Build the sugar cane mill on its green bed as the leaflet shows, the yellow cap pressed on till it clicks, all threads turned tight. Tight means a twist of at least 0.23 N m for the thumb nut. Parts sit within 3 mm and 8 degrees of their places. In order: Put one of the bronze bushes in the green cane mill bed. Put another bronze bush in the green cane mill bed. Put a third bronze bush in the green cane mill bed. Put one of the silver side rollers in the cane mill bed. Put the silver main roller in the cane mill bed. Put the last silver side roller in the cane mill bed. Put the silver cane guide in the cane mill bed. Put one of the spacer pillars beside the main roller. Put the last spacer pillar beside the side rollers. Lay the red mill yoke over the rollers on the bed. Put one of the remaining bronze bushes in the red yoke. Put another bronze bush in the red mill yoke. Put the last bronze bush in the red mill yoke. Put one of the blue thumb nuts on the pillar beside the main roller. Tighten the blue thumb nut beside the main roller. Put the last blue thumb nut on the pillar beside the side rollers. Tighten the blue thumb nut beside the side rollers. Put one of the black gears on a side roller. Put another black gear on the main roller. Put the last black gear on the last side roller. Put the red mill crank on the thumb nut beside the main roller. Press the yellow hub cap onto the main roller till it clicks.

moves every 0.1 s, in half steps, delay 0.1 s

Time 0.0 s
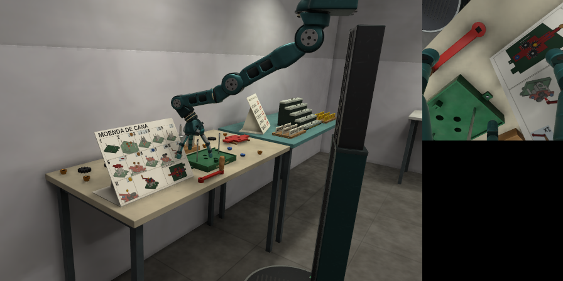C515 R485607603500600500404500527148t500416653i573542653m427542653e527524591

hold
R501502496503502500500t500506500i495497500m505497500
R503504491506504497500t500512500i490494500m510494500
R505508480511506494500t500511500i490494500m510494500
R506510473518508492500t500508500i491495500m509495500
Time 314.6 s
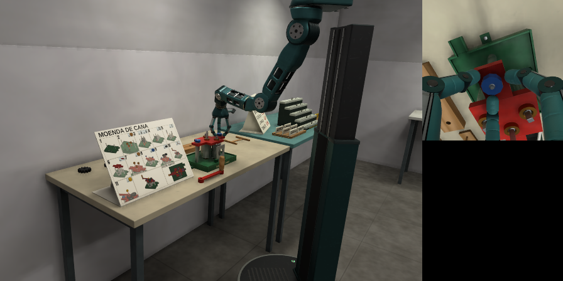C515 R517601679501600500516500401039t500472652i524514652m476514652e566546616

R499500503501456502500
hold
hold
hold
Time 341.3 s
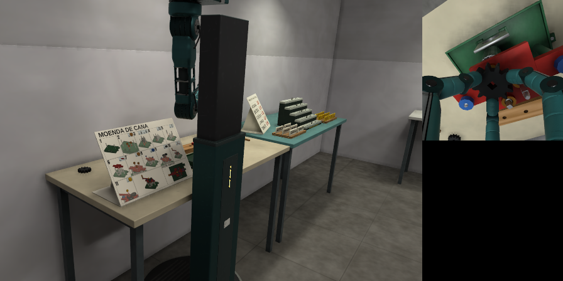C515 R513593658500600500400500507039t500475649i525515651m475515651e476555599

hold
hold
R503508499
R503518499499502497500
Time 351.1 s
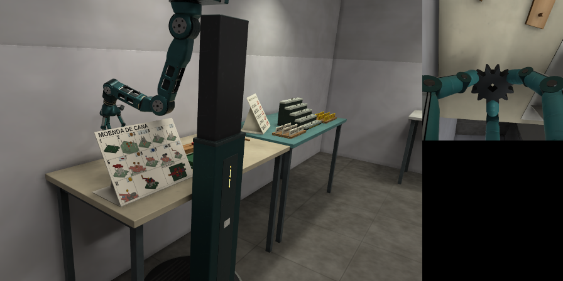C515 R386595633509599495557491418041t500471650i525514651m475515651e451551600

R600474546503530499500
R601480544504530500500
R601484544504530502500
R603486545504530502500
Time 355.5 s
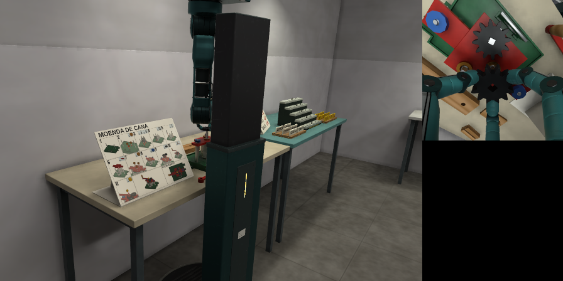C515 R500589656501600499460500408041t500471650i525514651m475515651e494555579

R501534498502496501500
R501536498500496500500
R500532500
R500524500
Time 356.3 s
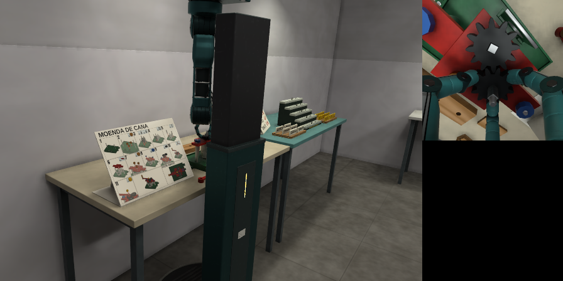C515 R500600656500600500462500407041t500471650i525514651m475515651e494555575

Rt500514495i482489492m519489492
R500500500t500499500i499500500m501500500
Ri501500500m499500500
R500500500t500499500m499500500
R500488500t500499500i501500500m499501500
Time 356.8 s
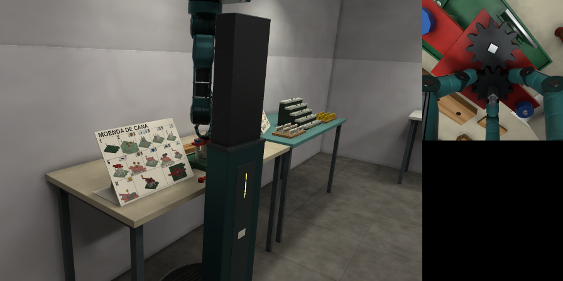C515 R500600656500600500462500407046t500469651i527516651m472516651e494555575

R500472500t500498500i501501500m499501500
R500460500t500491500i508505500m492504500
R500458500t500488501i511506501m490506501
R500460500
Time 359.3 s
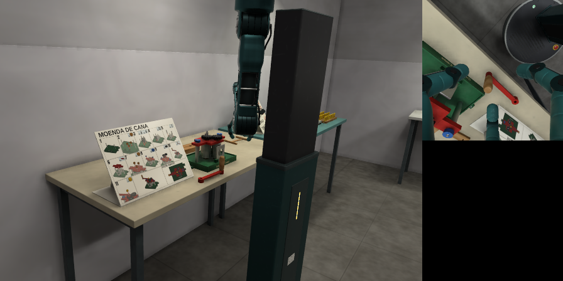C515 R542588617500600500462500408073t500455652i539522652m461522652e535555540

B500500482
B500500475
B500500468
B500500462
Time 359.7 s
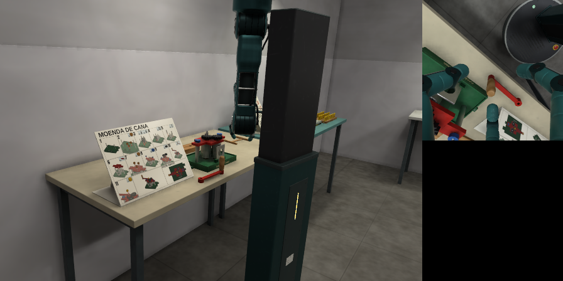C515 R546588619501600500457500409073t500455652i539522652m461522652e535555541

B500500456
B500500450
B500500445
B500500440
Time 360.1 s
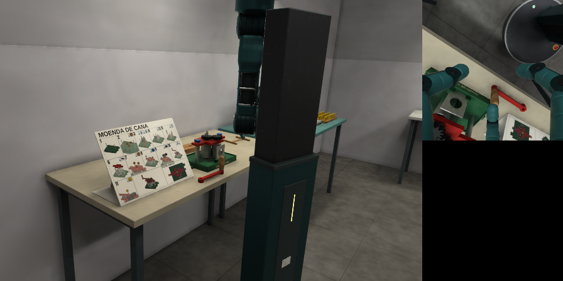C515 R556588618500600500448500415073t500455652i539522652m461522652e537555543

R504500498 B500500435
B499500430
B499500427
B500500424
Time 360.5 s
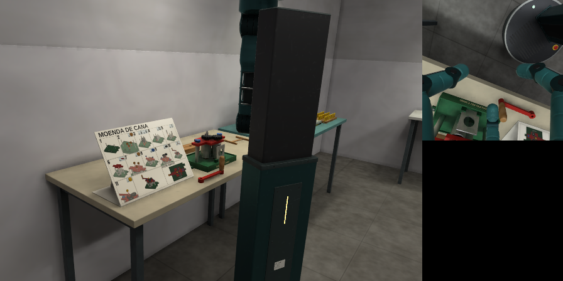C515 R572588616500600500433500426073t500455652i539522652m461522652e540555545

B500500420
B500500418
B500500416
B500500415
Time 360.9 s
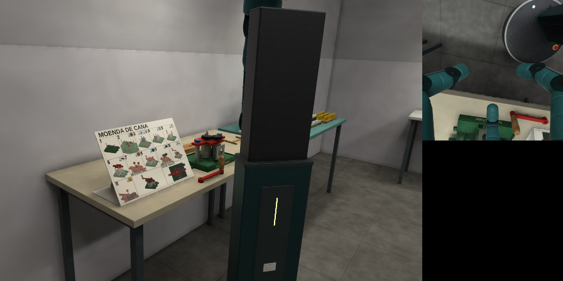C515 R594588607500600500416500445073t500455652i539522652m461522652e545555547

B500500413
R500498500500502500500 B500500412
B500500413
R500500500 B499500413
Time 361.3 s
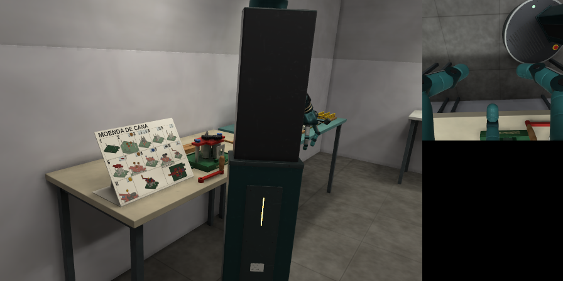C515 R613588593500600500405500469073t500455652i539522652m461522652e550555547

B499500415
B500500416
B500500418
B500500421
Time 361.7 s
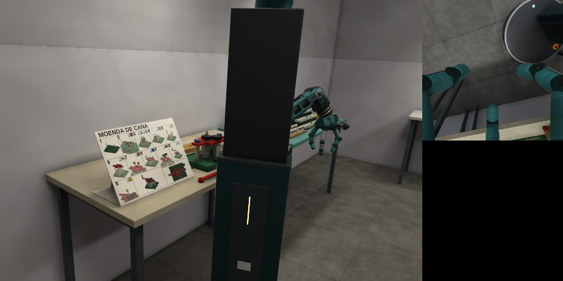C515 R627588575500600500400500494073t500455652i539522652m461522652e554555547

B500500425
B500500428
B500500432
B500500436
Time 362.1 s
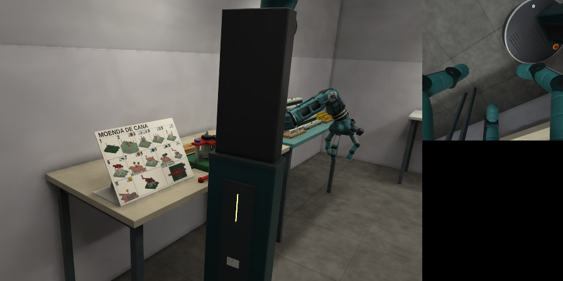C515 R636588556500600500401500516073t500455652i539522652m461522652e559555545

B500500441
B499500447
B500500453
B500500458
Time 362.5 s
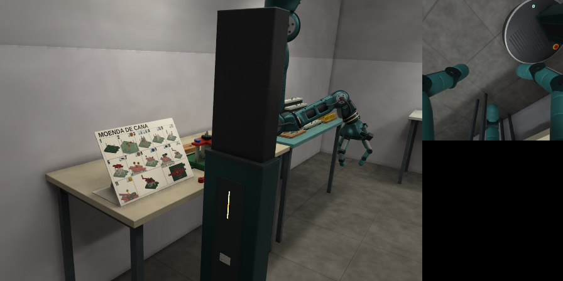C515 R639588540500600500406500534073t500455652i539522652m461522652e561555543

R499500502500498500500 B500500464
B500500470
B500500476
B500500483
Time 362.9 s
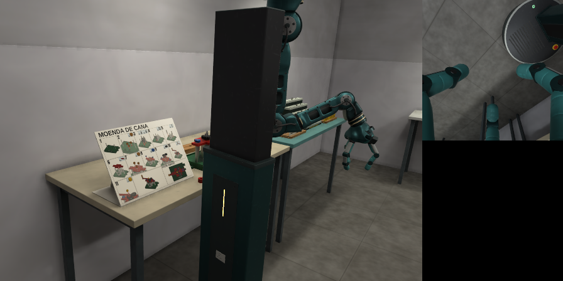C515 R640588531500600500410500543073t500455652i539522652m461522652e563555542

R500500502 B500500490
hold
B502500503
B505500510
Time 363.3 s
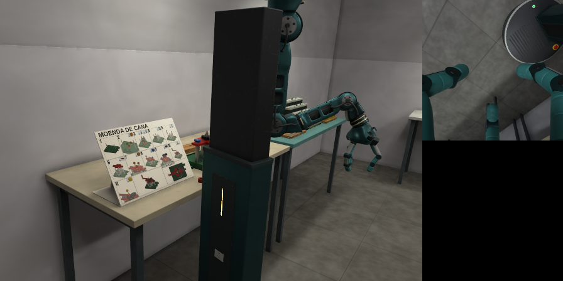C515 R640588528500600500411500546073t500455652i539522652m461522652e563555541

B509500517
B512500524
B516500530
R502500502 B520501537
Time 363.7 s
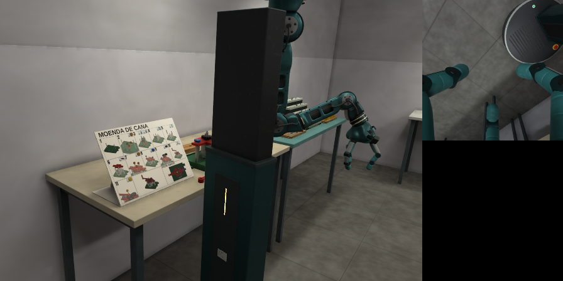C515 R642588533500600500409500542073t500455652i539522652m461522652e565555544

B523501543
B526501547
B529501552
B532502558
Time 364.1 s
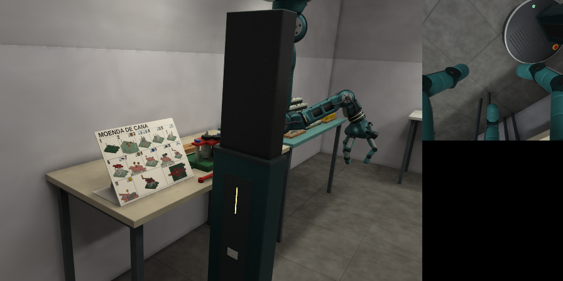C515 R648588551500600500405500531073t500455652i539522652m461522652e570555553

B534502563
R500500504 B537502567
B539503570
R499500502 B542503575
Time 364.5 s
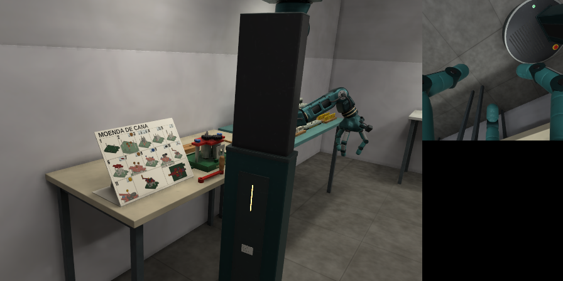C515 R652588579500600500401500514073t500455652i539522652m461522652e575555566

B543503577
B545503580
B545504583
B547504585
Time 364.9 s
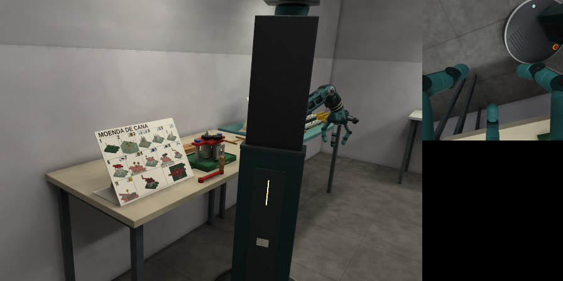C515 R650588615500600500400500491073t500455652i539522652m461522652e578555585

B547504585
B548504585
B548504586
B549504586
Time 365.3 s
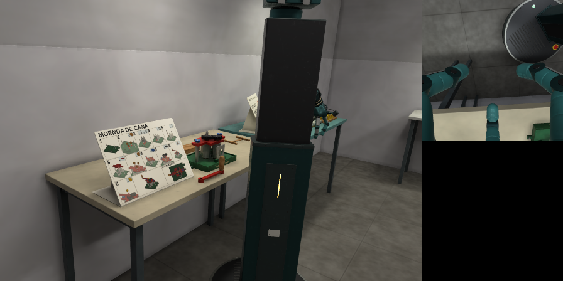C515 R638588653500600500406500466073t500455652i539522652m461522652e576555605

B548504585
B547504584
B546504583
B545504580
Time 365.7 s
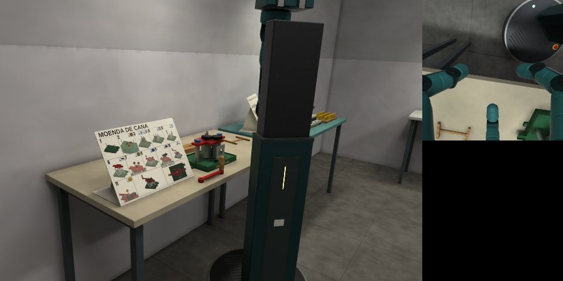C515 R616588687500600500418500443073t500455652i539522652m461522652e569555625

B543504577
B542504574
B540503570
B538503565
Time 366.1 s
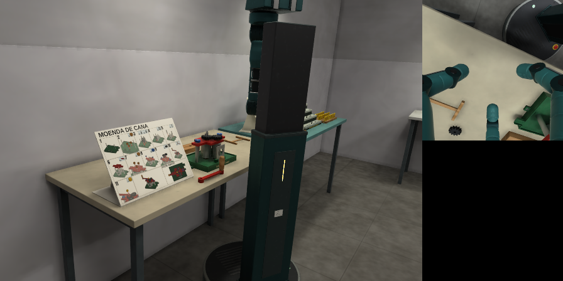C515 R589588712500600500434500425073t500455652i539522652m461522652e558555641

B535503562
B532503558
B529502552
B527502546
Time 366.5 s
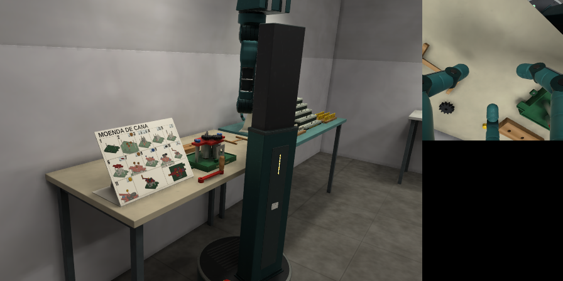C515 R564588728500600500449500414073t500455652i539522652m461522652e546555651

B524502541
B521502536
B517502529
B513501523
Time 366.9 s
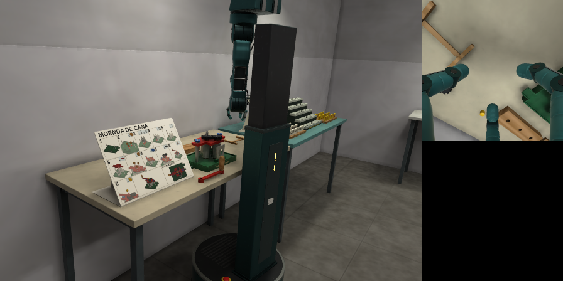C515 R545588735500600500461500408073t500455652i539522652m461522652e538555658

B510501517
R505498497 B506501512
B503501506
hold
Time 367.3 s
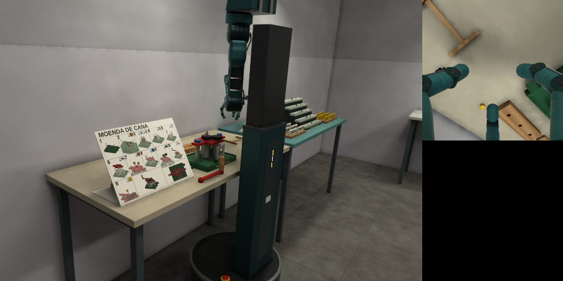C515 R537588738500600500466500406073t500455652i539522652m461522652e533555660

hold
R493506508 B500500500
R484516522500498500500
R471528537
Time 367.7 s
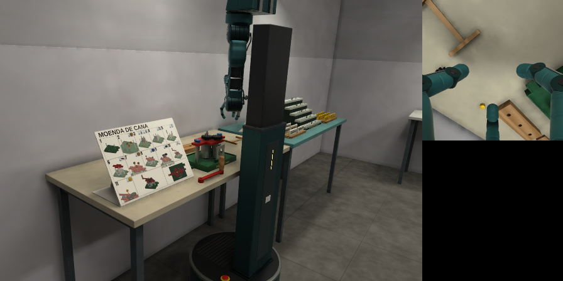C515 R537588738500600500466500406073t500455652i539522652m461522652e533555660

R461536550500496500500
R452546562500494500500
R446552571500494500500
R442556574502494501500
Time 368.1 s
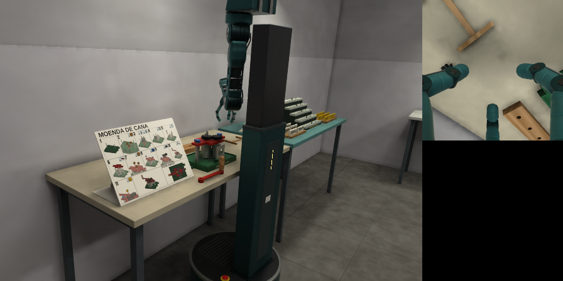C515 R528596748501600499469499405073t500455652i539522652m461522652e532555669

R442556574
R445558572502496501500
R445560571502494501500
R452560562502494501500
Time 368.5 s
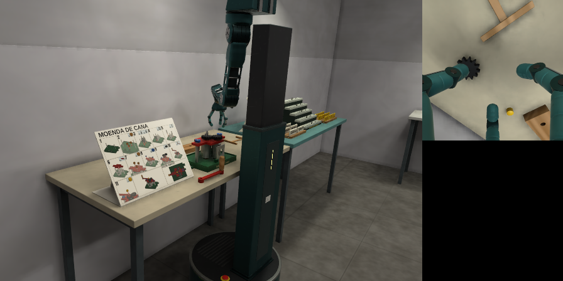C515 R516608764501600499472499404073t500455652i539522652m461522652e527552683

R462558551
R477548532501498503500
R489534513
R497518501
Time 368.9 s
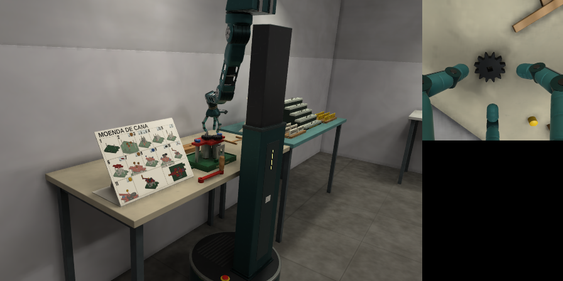C515 R508620775500600499475499403073t500455652i539522652m461522652e522546697

hold
hold
hold
R501510503
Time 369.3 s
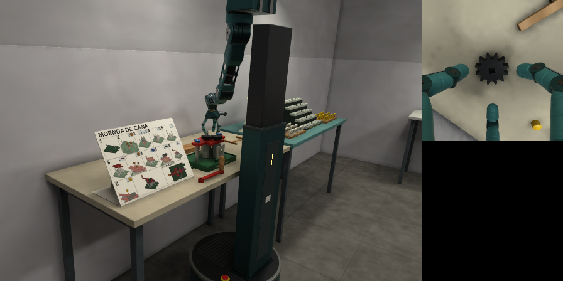C515 R508623775500600499475499403073t500455652i539522652m461522652e522546697

R503520503503500499500
R503530503
R502536501
R502534501
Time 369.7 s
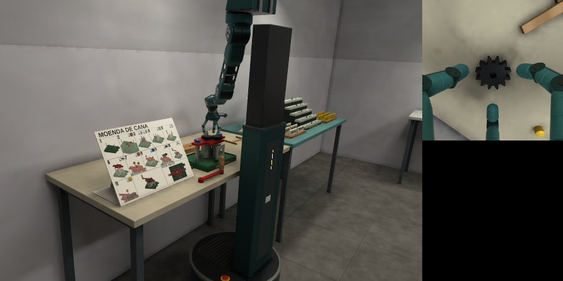C515 R508626775500600501475501403073t500455652i539522652m461522652e522545699

R502528501
R500520500
R500512500
R500506500
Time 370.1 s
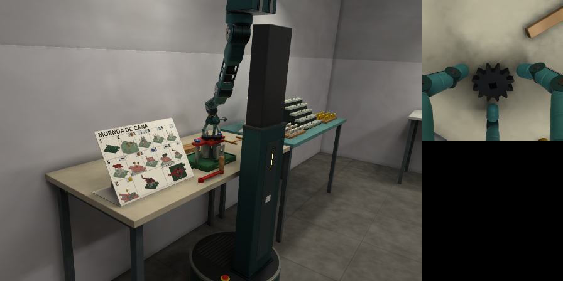C515 R508633775500600500475501403073t500455652i539522652m461522652e521543703

hold
hold
hold
R498498499498500499500t500505500i495497500m505497500
Rt500511500i490494500m510494500
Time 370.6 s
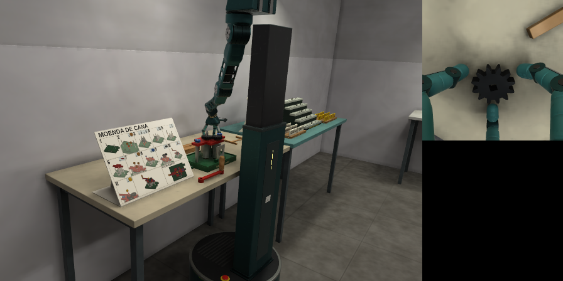C515 R508633775500600501475501403073t500455652i539522652m461522652e520543703

R498498499t500511500i490494500m510494500
Rt500511500i490494500m510494500
Rt500503500i495497499m504497499
Rt500513495i482489492m518490492
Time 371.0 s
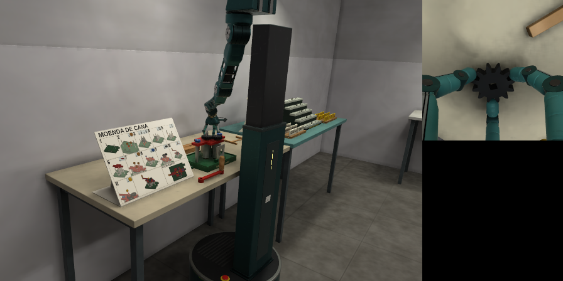C515 R508633775501600500475500403050t500467652i529517653m471517653e520542703

Rt500525489i469482482m531482482
R500500500t500530485i464479477m536479477
Rt500528486
Ri466480478m534480478
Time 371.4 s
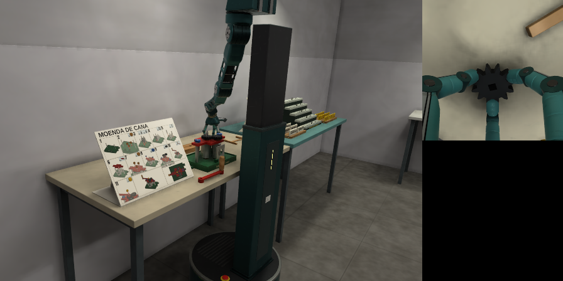C515 R508633775501600500475500403042t500470651i526515651m474515651e520542703

hold
hold
R498492499
R495484496500498500500
R489472484500494500500
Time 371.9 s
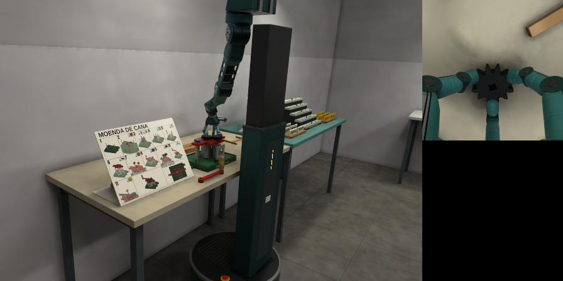C515 R508633775501600500475500403042t500471651i526515651m474515651e520543703

R478460472500492500500
R466452455500486500500
R455446443499482502500
R448442433499478502500
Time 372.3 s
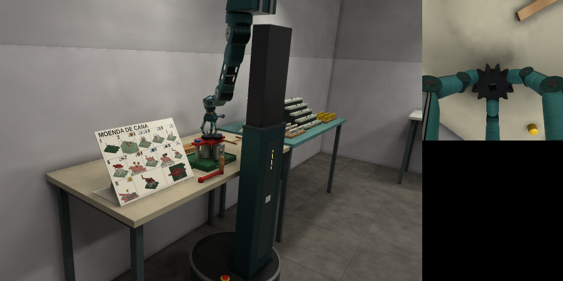C515 R503625770501600500481500402042t500471651i526515651m474515651e522548693

R441440428500476500500
R438442425498476499500
R438444425498476499500
R439444423498474499500
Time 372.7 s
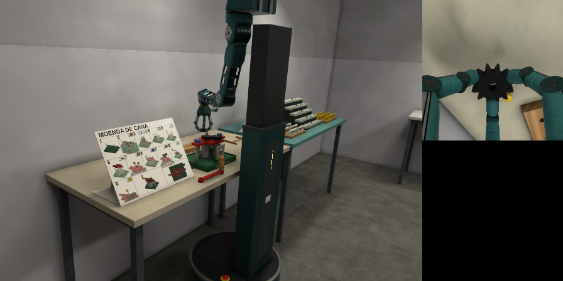C515 R492613754500600500498500400042t500471651i526515651m474515651e523552679

R437444423497474501500
R437444423497476501500
R436444425499476502500
R437446423500474500500
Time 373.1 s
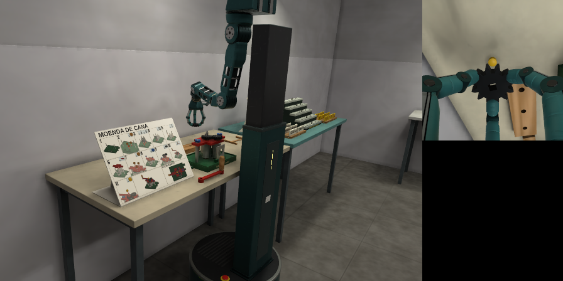C515 R479601738500600500516500401042t500471651i526515651m474515651e524554671

R438446425498474499500
R444452433498478499500
R451458444497482501500
R463468458497488501500
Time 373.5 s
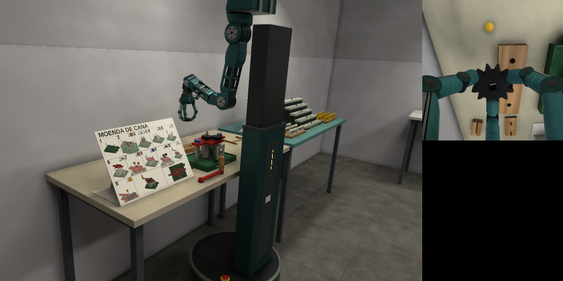C515 R468591724501600500532500405042t500471651i526515651m474515651e523554669

R477478474497492501500
R489490488500496500500
R497496497500498500500
hold
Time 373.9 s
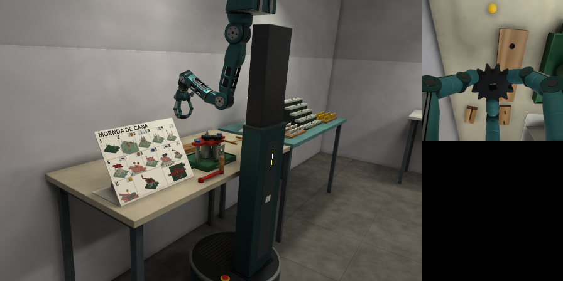C515 R461585716500600500540500408042t500471651i526515651m474515651e520554668

hold
B496500504
B484500516
B468499533
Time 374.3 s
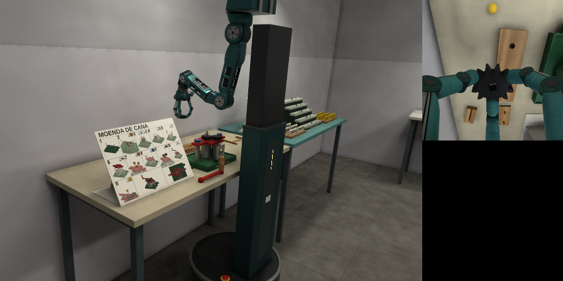C515 R461585715501600500541499409042t500471651i526515651m474515651e521554668

R504496493 B455498547
R509492488 B451498551
B456498545
B468499534
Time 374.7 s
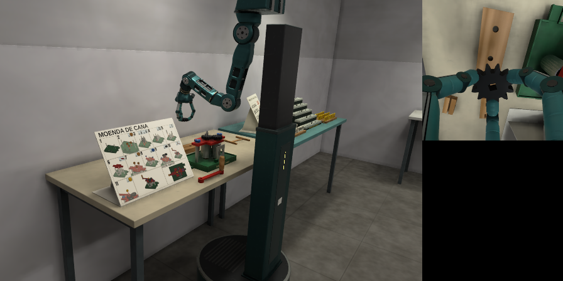C515 R467585694501600500551499414042t500471651i526515651m474515651e531554655

B484499516
R488506514 B489500493
R490506510 B479500471
R501500503 B464501454
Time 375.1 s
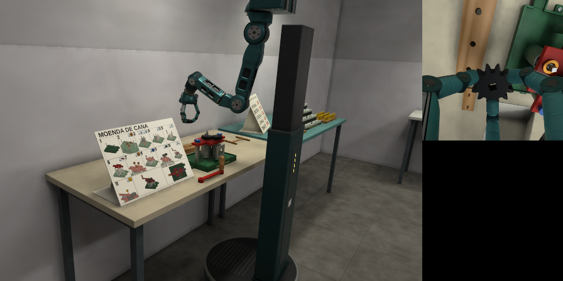C515 R472585683500600500556500417042t500471651i526515651m474515651e539554648

B456502446
B457502447
B466501459
B481500478
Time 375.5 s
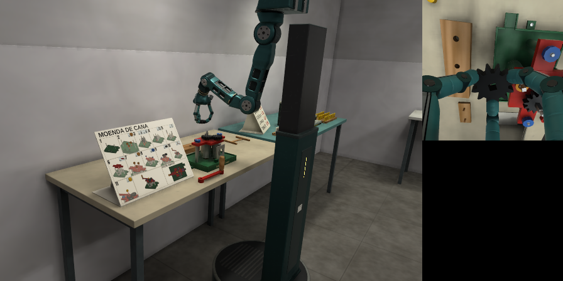C515 R491586688501600500545499411042t500471651i526515651m474515651e555554643

hold
R477510512
hold
hold
